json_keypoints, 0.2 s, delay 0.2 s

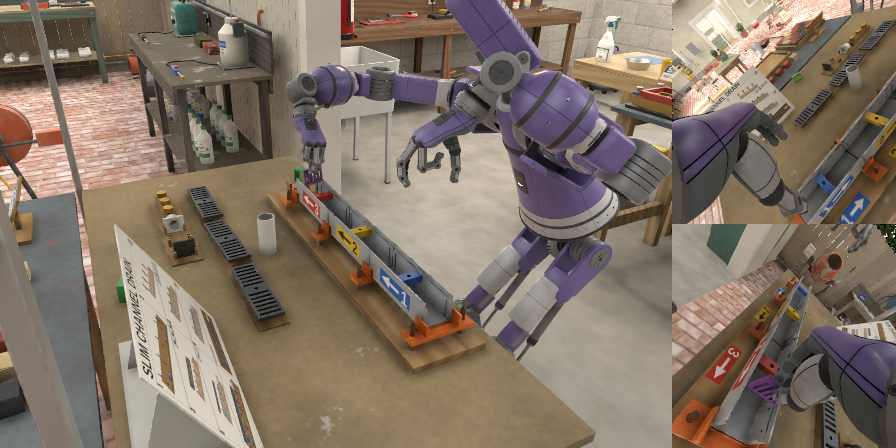R 590 -167 155, 14 4 -99, -13 99 2, 1, tips 15 38 124, 23 54 125, 7 54 125, -10 43 55. L 477 324 318, 0 0 -100, -98 17 0, 78, tips 15 0 124, 24 -93 125, 6 -93 125, -10 -40 66. Base. Camera 908 1190 728, -24 -85 -47, -96 27 0
{"right": {"points": [572.5, -171.4, 273.4, 591.2, -177.4, 154.6, 588.3, -156.7, 154.9], "thumb": [14.9, 38.0, 124.2], "index": [23.4, 53.7, 125.5], "middle": [7.0, 54.2, 125.1], "ring": [-9.9, 42.9, 55.5]}, "left": {"points": [477.7, 323.6, 437.6, 429.1, 332.3, 317.8, 525.7, 315.4, 317.5], "thumb": [15.2, -0.3, 124.5], "index": [23.6, -93.3, 125.4], "middle": [6.3, -93.3, 125.3], "ring": [-9.9, -40.5, 66.3]}, "base": [0.0, 0.0, 0.000]}

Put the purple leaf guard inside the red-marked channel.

{"right": {"points": [574.1, -171.6, 265.2, 592.9, -177.2, 146.4, 590.2, -157.4, 146.7], "thumb": [16.9, 53.9, 118.1], "index": [21.4, 44.7, 122.0], "middle": [6.0, 46.4, 121.4], "ring": [-9.9, 43.0, 55.4]}, "left": {"points": [477.7, 323.6, 437.6, 428.8, 332.3, 317.8, 525.9, 315.3, 317.5], "thumb": [15.4, -0.3, 124.5], "index": [23.6, -93.5, 125.3], "middle": [6.3, -93.5, 125.3], "ring": [-9.9, -40.6, 65.5]}, "base": [0.2, -0.1, 0.000]}
